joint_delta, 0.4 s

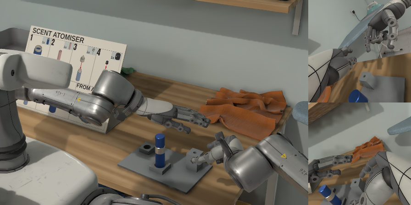R joints 46 81 -46 125 -122 26 -77, 549 -141 128, 12 85 -51, 99 -14 0, 39, tips 12 13 134, 16 89 135, 7 47 80, -11 43 71. L joints 72 50 -70 128 45 -53 54, 575 -27 110, 14 -20 -97, -61 75 -25, 40, tips 30 -105 101, 29 -155 104, 5 -166 110, -19 -156 106. Torso joints 537. Camera -372 -554 816, 75 46 -47, 52 -86 -1

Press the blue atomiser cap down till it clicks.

R499500500500499500500501t500499500i500500500m500500500r500500499 L370459510457315636469501t500500500i500500500m500500500r500500501
